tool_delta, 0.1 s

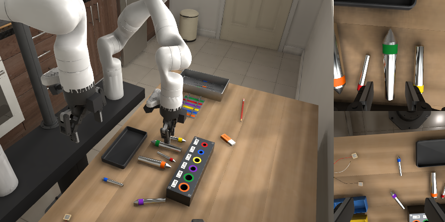R -198 497 545, 0 100 0, 47 0 88, 85. L 29 690 729, 0 100 0, 34 0 94, 42. Camera 767, 2 62 78, 100 -3 0

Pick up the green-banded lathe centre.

L500500504500500500500
